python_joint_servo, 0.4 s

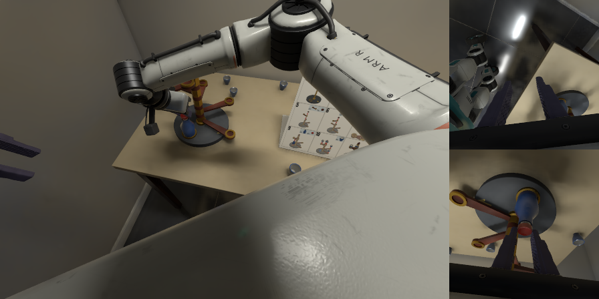R joints 94 5 -106 80 66 -88 115, 574 -56 137, 45 -32 -83, 59 81 0, 27. L joints 82 65 -63 103 105 -100 -51, 430 284 258, -1 -29 -96, 100 -4 0, 47. Torso joints 389. Base. Head -23 57. Camera 134 -27 544, 50 -21 -84, -39 -92 0
right.servo_j([1.639, 0.080, -1.857, 1.398, 1.144, -1.534, 2.006])
right.gripper.move(0.027)
left.servo_j([1.435, 1.137, -1.102, 1.799, 1.839, -1.738, -0.890])
left.gripper.move(0.047)
torso.move(0.389)
base.move(0.000, 0.000, 0.000)
head.move(-0.400, 1.000)

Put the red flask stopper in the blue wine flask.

right.servo_j([1.624, 0.078, -1.863, 1.393, 1.132, -1.526, 2.011])
right.gripper.move(0.024)
